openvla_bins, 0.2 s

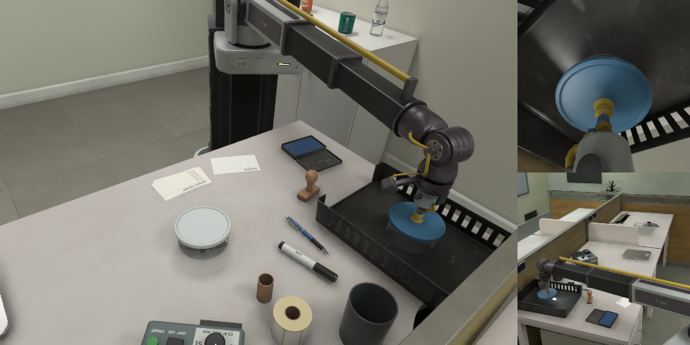R 339 107 802, -6 80 60, -36 -58 74, 0. Camera 599, 6 -80 -60

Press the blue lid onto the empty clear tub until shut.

128 131 130 128 128 128 0
